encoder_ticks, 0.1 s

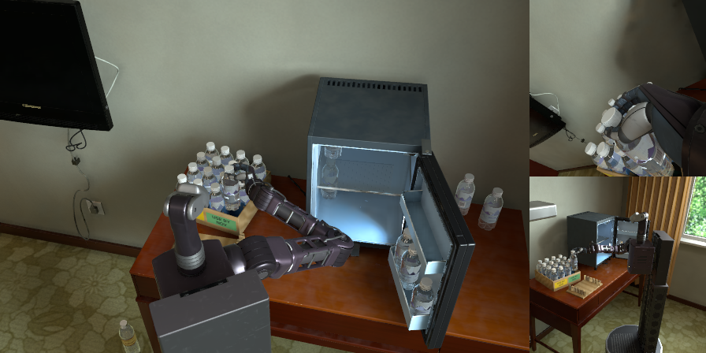R joints 13 61 -15 122 13 -38 139, 548 -252 262, 71 68 -16, 68 -73 -7, 24, tips 13 20 105, 20 58 105, 5 56 105, -9 36 47, -18 35 43. Torso joints 629. Base. Camera -770 103 1425, 71 -26 -66, -37 -93 -3
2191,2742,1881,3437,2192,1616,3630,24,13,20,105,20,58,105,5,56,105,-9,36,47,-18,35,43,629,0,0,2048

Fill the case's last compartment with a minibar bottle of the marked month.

2177,2749,1890,3431,2192,1631,3633,9,17,40,99,19,47,102,5,48,102,-9,36,47,-18,35,43,629,0,0,2048
